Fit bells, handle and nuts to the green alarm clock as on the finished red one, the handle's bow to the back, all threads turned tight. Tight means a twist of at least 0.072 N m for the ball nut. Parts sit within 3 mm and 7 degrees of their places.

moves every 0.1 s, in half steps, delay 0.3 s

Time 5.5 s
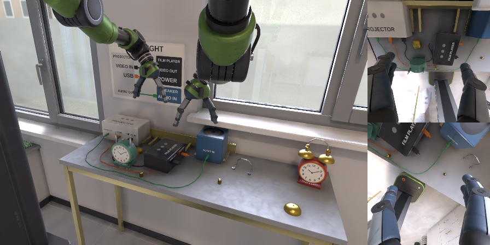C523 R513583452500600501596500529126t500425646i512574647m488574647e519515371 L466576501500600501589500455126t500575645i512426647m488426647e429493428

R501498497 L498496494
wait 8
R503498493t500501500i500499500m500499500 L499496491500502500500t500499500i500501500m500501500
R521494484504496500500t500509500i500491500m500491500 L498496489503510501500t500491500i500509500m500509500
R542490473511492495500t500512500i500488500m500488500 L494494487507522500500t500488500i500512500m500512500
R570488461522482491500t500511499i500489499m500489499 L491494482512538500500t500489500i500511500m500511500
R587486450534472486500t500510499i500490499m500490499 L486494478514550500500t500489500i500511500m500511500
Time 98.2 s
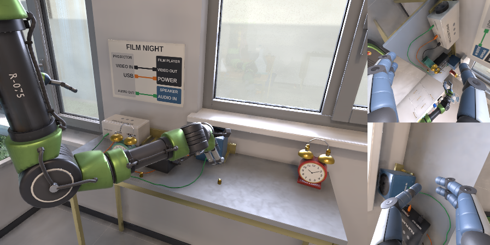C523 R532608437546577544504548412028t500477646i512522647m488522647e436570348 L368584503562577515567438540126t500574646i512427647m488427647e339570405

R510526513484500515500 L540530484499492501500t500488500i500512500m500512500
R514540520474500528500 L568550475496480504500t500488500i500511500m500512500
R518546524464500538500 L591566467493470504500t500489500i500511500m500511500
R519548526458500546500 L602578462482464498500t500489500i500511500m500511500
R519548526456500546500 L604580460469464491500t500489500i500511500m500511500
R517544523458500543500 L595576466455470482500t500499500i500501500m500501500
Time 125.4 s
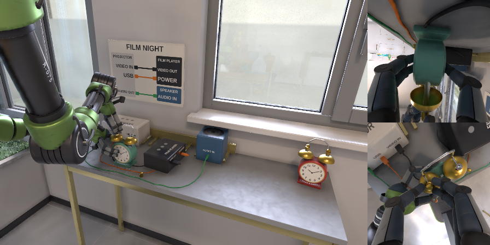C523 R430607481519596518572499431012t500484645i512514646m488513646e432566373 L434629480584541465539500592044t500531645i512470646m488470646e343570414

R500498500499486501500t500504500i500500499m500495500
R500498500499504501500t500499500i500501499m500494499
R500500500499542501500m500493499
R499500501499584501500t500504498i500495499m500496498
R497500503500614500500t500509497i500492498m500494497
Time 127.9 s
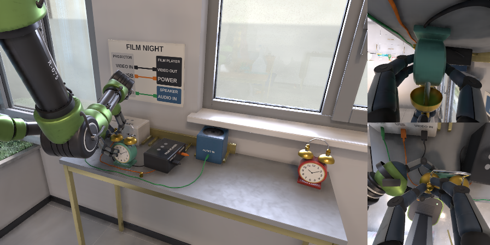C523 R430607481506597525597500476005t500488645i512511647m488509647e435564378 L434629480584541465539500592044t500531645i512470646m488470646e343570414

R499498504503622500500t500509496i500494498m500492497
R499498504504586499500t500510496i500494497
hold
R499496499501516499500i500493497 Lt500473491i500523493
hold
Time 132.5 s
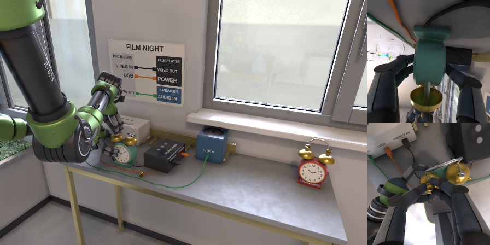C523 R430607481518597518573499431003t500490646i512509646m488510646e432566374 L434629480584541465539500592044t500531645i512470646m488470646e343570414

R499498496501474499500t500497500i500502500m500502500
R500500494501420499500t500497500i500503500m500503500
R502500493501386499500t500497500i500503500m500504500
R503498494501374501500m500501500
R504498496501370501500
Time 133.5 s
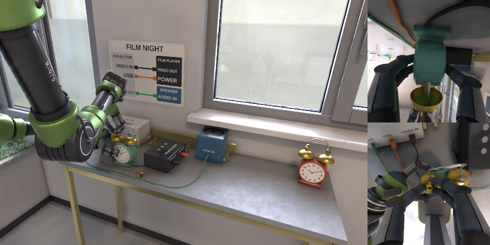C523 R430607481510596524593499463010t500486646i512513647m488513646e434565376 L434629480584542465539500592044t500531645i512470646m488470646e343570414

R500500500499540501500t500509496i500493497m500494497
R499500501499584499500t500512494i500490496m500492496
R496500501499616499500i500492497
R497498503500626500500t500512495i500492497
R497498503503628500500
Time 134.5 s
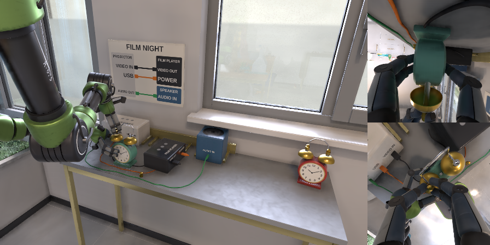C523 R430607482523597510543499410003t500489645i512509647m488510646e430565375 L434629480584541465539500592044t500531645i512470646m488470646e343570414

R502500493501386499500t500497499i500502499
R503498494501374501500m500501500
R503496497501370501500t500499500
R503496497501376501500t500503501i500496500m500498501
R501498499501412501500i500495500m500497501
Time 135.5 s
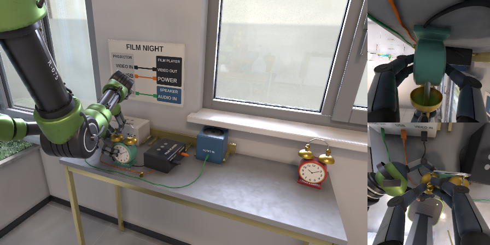C523 R430607481505596526598500481007t500487646i512511647m488512647e435564378 L434629480584542465539500592044t500531645i512470646m488470646e343570414

R499498501500614500500t500508496i500493498m500493498
R499498501503626500500t500509496i500493498m500493498
R499498501503630500500t500510496
R497498503503624500500
R497498503503588500500
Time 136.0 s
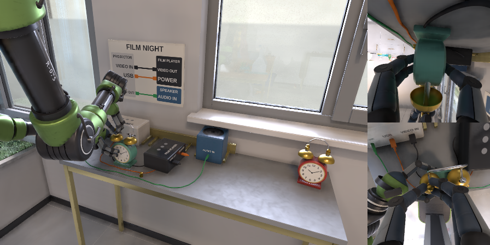C523 R430607481514597521584499446003t500489645i512509646m488510646e433565375 L434629480584541465539500592044t500531645i512470646m488470646e343570414

hold
hold
R499498499
hold
Rt500507497i500495498m500495498
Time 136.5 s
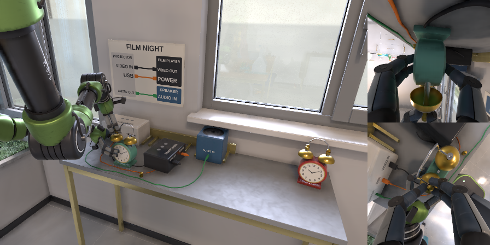C523 R431607482525597507525500403003t500490645i512508646m488510646e429565376 L434629480584541465539500592044t500531645i512470646m488470646e343570414

Rt500502499i500498499m500498499
R497500497500494500500t500499500i500501500m500501500
R499500496500458500500t500498500i500502500m500502500
R499500493500418500500t500497500i500503500m500503500
R502500493500386500500t500497500m500503500
R502500493500374500500
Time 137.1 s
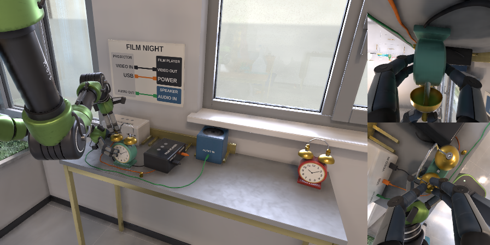C523 R430607482525597507526500403006t500488645i512510647m488512646e428565376 L434629480584542465539500592044t500531645i512470646m488470646e343570414

R503498497501370501500i500501499m500501500
R503498497501376501500t500504500i500495499m500496500
R503496500501414501500i500495500
R501498499t500504500i500501500m500495500
R500498500500486500500t500501499i500499499m500499499
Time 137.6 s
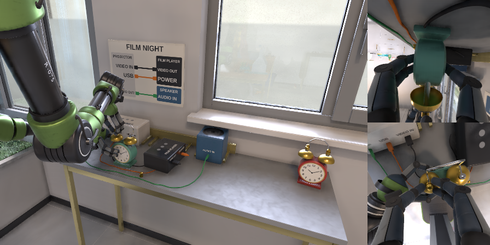C523 R430607481512597523589499454012t500485645i512513647m488514646e433566374 L434629480584542465539500592044t500531645i512470646m488470646e343570414

R500500500499504501500t500504498i500496498m500496498
R499500501499540501500t500506497i500493498m500494498
R499500501500584500500m500494498
R497498503500614500500t500506498
R497498503500626500500m500494498
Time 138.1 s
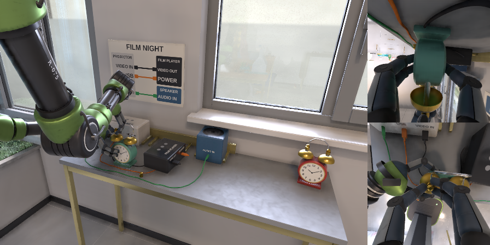C523 R430607481505597526598500480006t500488645i512511646m488512646e435564378 L434629480584542465539500592044t500531645i512470646m488470646e343570414

R499498504500628500500t500508497i500495498
R499498504503622500500t500506497i500496498m500495498 Lt500472491i500522494m500522494
R499498504504588499500t500502499i500499499m500499499
R499498501504540499500t500499500i500501500m500502500
R499498496501474499500t500497500i500502500m500503500
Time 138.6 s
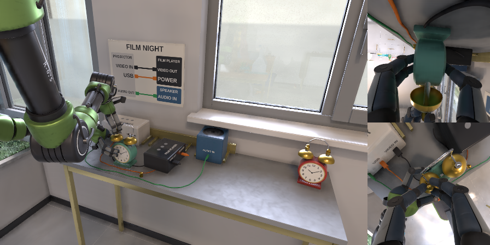C523 R430607482522597512550499414004t500489645i512509646m488510646e431566374 L434629480584541465539500592044t500531645i512470646m488470646e343570414

R502500493499420499500t500497500i500502500m500503500
R503500492499386499500
R503500494500372500500
R503498497501370501500
R503496497501376501500t500502501i500496500m500497501
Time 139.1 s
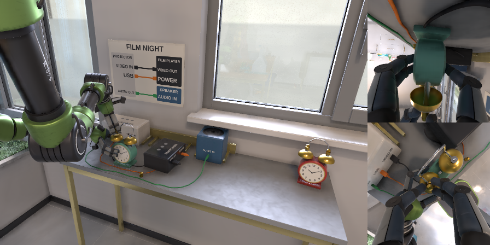C523 R430607481523597512550499413010t500486645i512512647m488513646e430566374 L434629480584541465539500592044t500531645i512470646m488470646e343570414

R501496499501414501500t500503501i500495500m500496501
R500498497500454503500t500503501i500495500m500495500
Rt500505500i500500499m500499500
R499500499499504501500t500501499i500498499m500498499
R499500501500542500500t500504498i500495498m500495498
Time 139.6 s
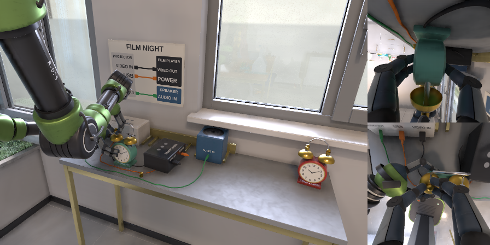C523 R430607481506596526598499479007t500487646i512510647m488512647e435564377 L434629480584542465539500592044t500531645i512470646m488470646e343570414

R499500501500584500500t500507496i500491497m500491496
R497500503500614500500t500510496i500490497m500489496
R497500503500626500500t500510496
R497498503500630500500i500492497m500491497
R497498503503622500500t500508497i500495498m500494498
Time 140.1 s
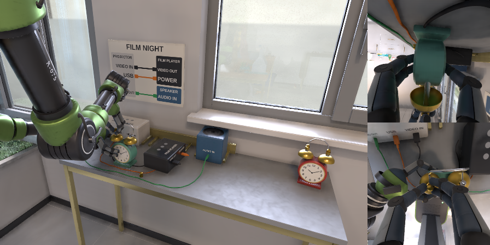C523 R430607481512597523589500454004t500489645i512509646m488511646e434565376 L434629480584542465539500592044t500531645i512470646m488470646e343570414

R497498503503588500500t500503499i500498499m500498499
R499498501503540500500t500499500i500501500m500501500
R499498499501474499500t500498500i500502500m500502500
R500500494501420499500t500497500i500503500m500503500
R502500493501386499500t500497500
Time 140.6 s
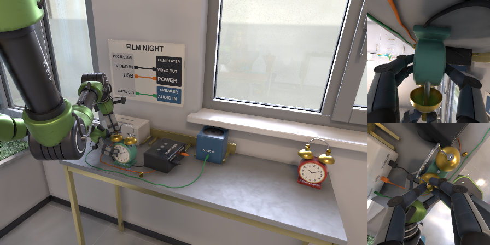C523 R430607482525597507527500404004t500489645i512509647m488511647e429565376 L434629480584541465539500592044t500531645i512470646m488470646e343570414

R503500494501374501500i500501499
R503498497501370501500
R503496497501376501500t500504500i500495499m500495499
R501496499501412501500i500495500m500494500
R501498499t500505500i500498500
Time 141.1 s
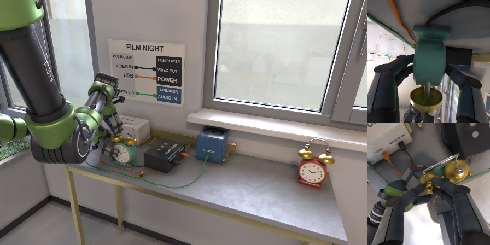C523 R430607481517597520578499438012t500485645i512513647m488514647e432566373 L434629480584542465539500592044t500531645i512470646m488470646e343570414

Rt500502500i500501500m500501500
R500500500499504501500t500503498i500496498m500496498
R499500501497542500500t500507497i500492497m500493497
R499500501499584499500t500510495i500490496m500490496
R497500503500616500500
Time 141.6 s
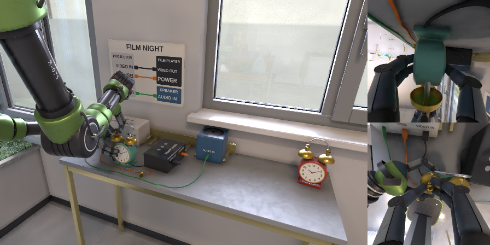C523 R430607481505596526598500482007t500488646i512512647m488512647e435564378 L434629480584542465539500592044t500531645i512470646m488470646e343570414

R497498503503626500500
R497498503503628500500
R497498503503622500500t500507497i500495498m500493497
R497498503503588500500t500502499i500498499m500498499
R499498501503540500500t500499500i500501500m500501500
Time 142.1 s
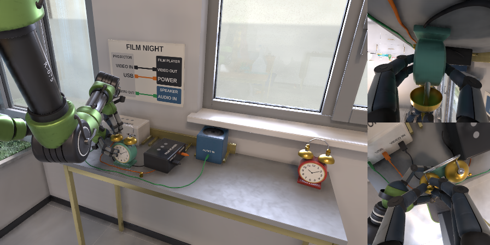C523 R430607482520597516566499425003t500489645i512509646m488510646e432566374 L434629480584542465539500592044t500531645i512470646m488470646e343570414

R500498497501474499500t500498500i500502500m500502500
R500498494500420500500t500497500i500502500m500503500
R502500493500386500500
R503500494500372500500i500501499
R504498496503370500500
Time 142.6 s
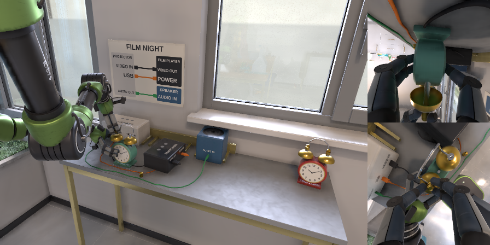C523 R430607482524597509535500406008t500487645i512512647m488512647e429565375 L434629480584541465539500592044t500531645i512470646m488470646e343570414

R503496497501376501500t500502501i500496500m500496500
R501498499501414501500t500503501m500495500
Rt500504501m500495500
R500500500499486501500t500505500i500501500m500500499
R500500500499504501500t500503498i500497499m500496498
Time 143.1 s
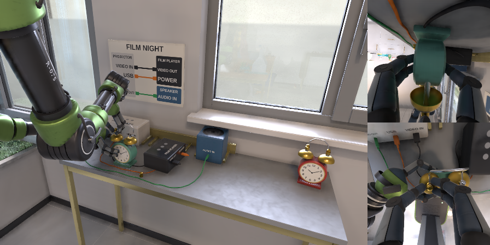C523 R430607481508596525596500470009t500486645i512512647m488512647e434565376 L434629480584542465539500592044t500531645i512470646m488470646e343570414

R500500500499542499500t500507496i500493497m500492497
R499500501499584499500
R497498503500614500500i500495498m500493498
R497498503501626501500
R497498503503628500500t500508497i500495498
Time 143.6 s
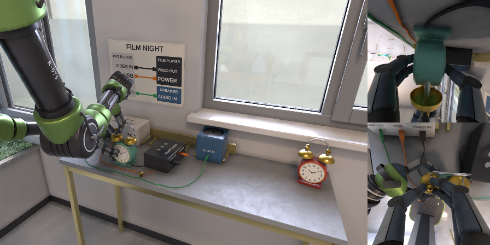C523 R430607481508597525595500469004t500489645i512509646m488511646e435564378 L434629480584541465539500592044t500531645i512470646m488470646e343570414

R499498504503622500500t500509496i500494497m500492497
R497498503503588500500
Rt500510496m500492497
Rt500509496i500493497
hold
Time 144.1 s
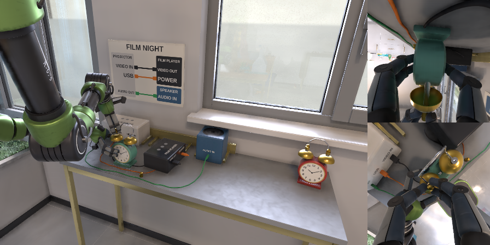C523 R430607482524597509535500406003t500489645i512509646m488510646e430565375 L434629480584542465539500592044t500531645i512470646m488470646e343570414

hold
R499500499
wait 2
R500498497
Rt500507497i500494498m500493497
Rt500503499i500497499m500497499
Rt500499500i500501500m500501500
R499500496499468499500t500498500i500502500m500502500
R497500494499424499500t500497500i500503500m500503500
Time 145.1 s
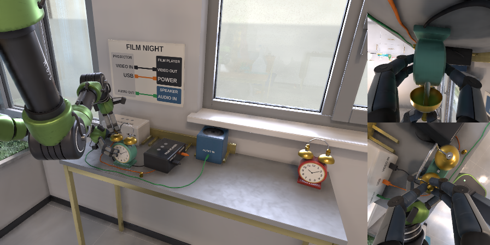C523 R430607482525597507524501403003t500489645i512509646m488510646e428565376 L434629480584542465539500592044t500531645i512470646m488470646e343570414

R499500493500388500500
R502498493501374501500m500502500
R503498494501372501500i500501499
R503498497501374501500t500501501i500498500m500497500
R503498500501406501500t500504500i500496500m500495500
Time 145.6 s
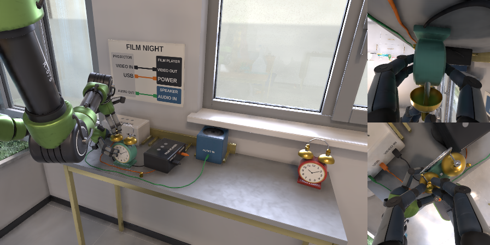C523 R430607481521597516563499422010t500486645i512513647m488513647e430566374 L434629480584541465539500592044t500531645i512470646m488470646e343570414

R503498500501446501500t500504500i500501500m500495500
R500498500t500505500m500500499
R500498500500498500500t500501499i500498499m500498499
R499500501497534500500t500505498i500494499m500494498
R499500501497576500500t500508495i500490497m500490496
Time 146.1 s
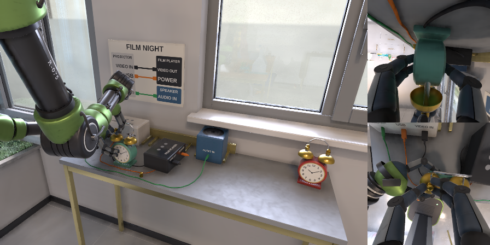C523 R430607481505596526598500481007t500488646i512513646m488512647e435564378 L434629480584542465539500592044t500531645i512470646m488470646e343570414

R497500503500610500500t500508496i500493498
R497498503501626499500t500506498i500496499m500493498
R499498504503628500500t500507497
R499498504503626500500t500507497m500496498
R499498504503594500500t500503499i500498499m500499499
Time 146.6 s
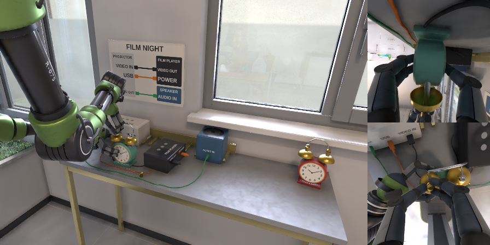C523 R430607481515597520581499442003t500489644i512510646m488509646e433565375 L434629480584542465539500592044t500531645i512470646m488470646e343570414

Rt500499500i500500499m500501500
R500498497501486499500t500498500i500501500m500503500
R502500493500428500500t500497500i500502500m500503500
R503500492500390500500
R503500494500374500500
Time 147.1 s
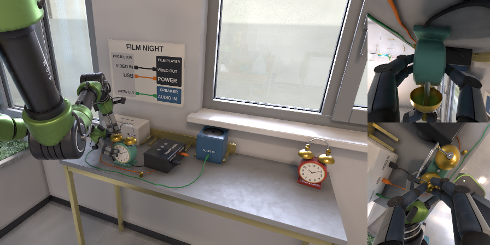C523 R430607482525597507525500403005t500488645i512512646m488510646e429565376 L434629480584541465539500592044t500531645i512470646m488470646e343570414

R501498496503372500500 Lt500472490
R503498497501374501500t500501501i500498500m500499501
R503498497501406501500t500503501i500495500m500497501
R501498499500446503500t500504500m500496500
Rt500505500i500498500m500501500
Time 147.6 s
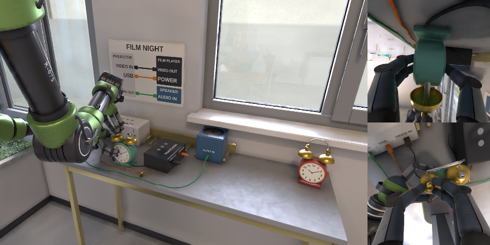C523 R430607481514596523587499451010t500486645i512513647m488513646e432566374 L434629480584542465539500592044t500531645i512470646m488470646e343570414

R499500499499498501500t500502499i500498499m500498499
R500500500499534499500t500505498i500494498m500494498
R499500501499576499500t500507496i500492496m500492497
R497500503500610500500i500493497
R497498503501624501500t500507497
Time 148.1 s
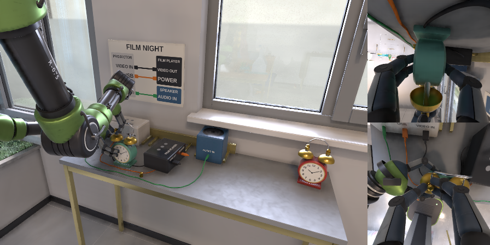C523 R430607481505596526598501481006t500489646i512511647m488512647e435564378 L434629480584542465539500592044t500531645i512470646m488470646e343570414

R497498503501628501500t500508497m500492498
R499498504503626500500m500493498
R499498504503596500500t500503499i500498499m500498499
Rt500499500i500501500m500501500
R499498499501486499500t500498500i500502500m500502500
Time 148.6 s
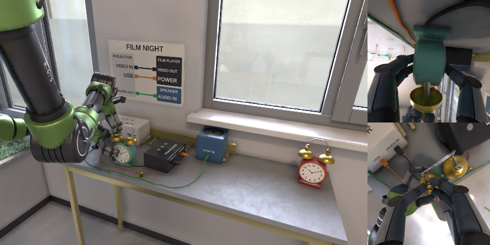C523 R430607482521597513554499416003t500489645i512509646m488510646e431566374 L434629480584542465539500592044t500531645i512470646m488470646e343570414

R500498494500428497500t500497500i500503500m500503500
R502500493499390499500t500497500
R502498493500376500500
R501498496501372501500
R503498497501372501500t500502500i500497500m500497500
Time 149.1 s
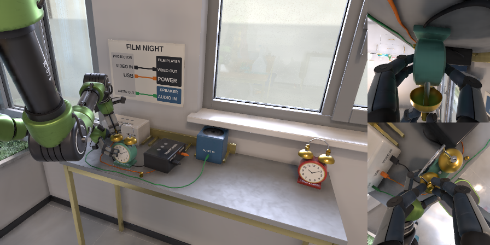C523 R430607482523597512548499412009t500487645i512513647m488513647e429565375 L434629480584541464539500592044t500531645i512470646m488470646e343570414

R503498497501404501500t500504500i500495500m500494500
Rt500504500i500495500
R501498499500482503500t500504500i500500499m500500499
R500500500499498501500t500502500i500497499m500497499
R499500501499534501500t500505497i500494497m500494497
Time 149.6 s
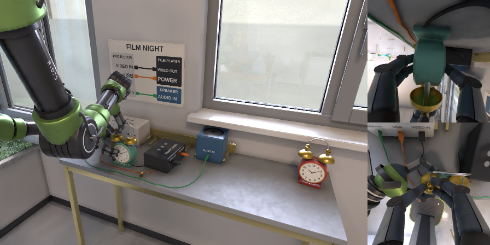C523 R430607481506596526598499478007t500488645i512512647m488512647e434565377 L434629480584542465539500592044t500531645i512470646m488470646e343570414

R499500501497576500500t500507496i500492497m500492497
R497500503500610500500i500494498
R497498503500624500500m500492497
R497498503501628499500t500507497i500495498m500492497
R497498503503628500500
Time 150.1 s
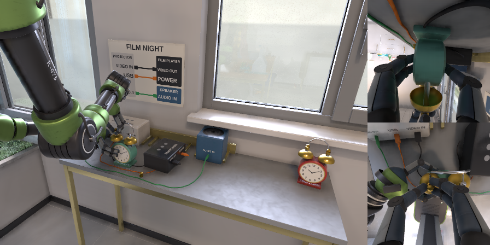C523 R430607481511597523590500457004t500489645i512509646m488511647e434565377 L434629480584542464539500592044t500531645i512470646m488470646e343570414

R497498503503596500500t500503499i500498499m500498499
Rt500499500i500501500m500501500
R499498499501486499500t500498500i500502500m500503500
R500498494501428499500t500497500i500502500m500503500
R502498493501390499500
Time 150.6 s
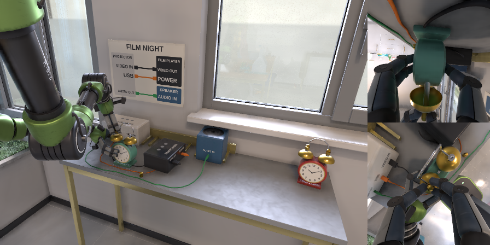C523 R430607482524597507528500404004t500489645i512510646m488511646e429565376 L434629480584542464539500592044t500530645i512470646m488470646e343570414

R502498493500374500500
R501498496501372501500
R503498497501374501500t500501501i500497500m500497500
R503498497501406501500t500503501i500495500m500495500
R501498499501446501500t500504501i500499500m500495500
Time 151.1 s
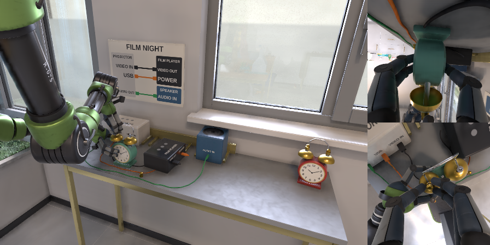C523 R430607481517597519576499435011t500486645i512513647m488514647e431566373 L434629480584542465539500592044t500531645i512470646m488470646e343570414

Rt500505500m500501500
R500500500499498501500t500502499i500497499m500497499
R500500500497534500500t500505497i500492497m500493497
R500500503497576500500t500508495i500489496m500489496
R497500503499610499500i500492497m500491497
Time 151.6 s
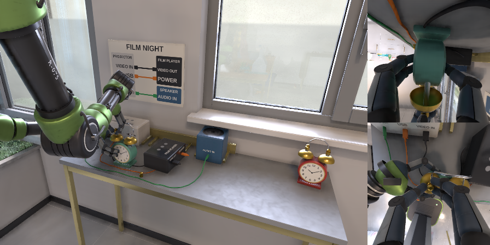C523 R430607481504596527598500482007t500489646i512512647m488513647e435564378 L434629480584542465539500592044t500531645i512470646m488470646e343570414

R497498503500626500500t500507497i500495498m500494498
R497498503503628500500t500508497i500495498m500493498
R497498503503626500500t500509497i500494498m500492497
R497498503504594499500t500509496i500493497
R499498501503554500500
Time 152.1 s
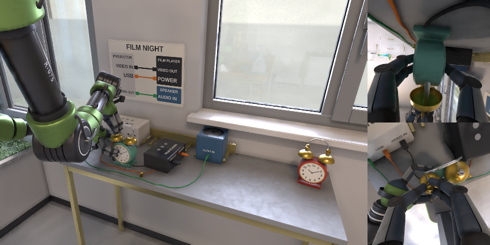C523 R430607482519597516569499427003t500489645i512508646m488511646e432566374 L434629480584542465539500592044t500531645i512470646m488470646e343570414

Rt500509496m500492497
R499498499
hold
Rt500508497i500494497m500493497
Rt500503499i500497499m500497499
